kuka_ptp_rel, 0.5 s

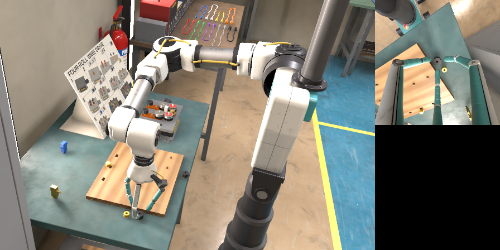R joints 83 4 -103 96 -99 78 -122, 347 148 41, 0 0 -100, 81 58 0, 39, tips 0 -26 199, 23 13 200, -22 13 199. Torso joints 433. Camera 85 879 918, 17 -80 -57, -95 -29 12

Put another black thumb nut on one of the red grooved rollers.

PTP_REL {A1 -0.52, A2 -0.03, A3 -0.47, A4 -0.36, A5 -0.46, A6 -0.53, A7 -0.67}
GRIP(31.3)
SET_thumb({thumb_x 0.0, thumb_y 4.0, thumb_z -0.5})
SET_index({index_x -6.2, index_y -3.3, index_z -0.9})
SET_middle({middle_x 4.3, middle_y -3.4, middle_z -0.9})
